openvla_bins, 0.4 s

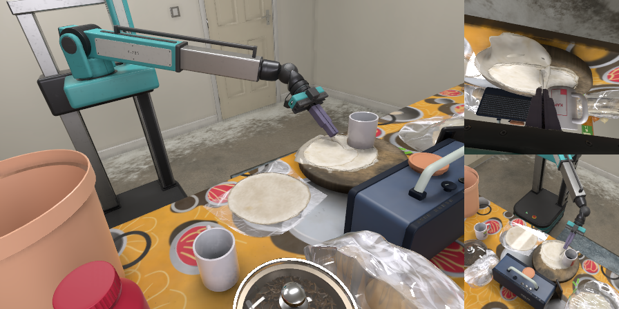R 328 -73 894, 48 81 -33, 86 -34 38, 1. Camera 1246, -12 -86 -50

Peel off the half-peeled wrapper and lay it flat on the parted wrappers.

131 125 128 128 128 128 1
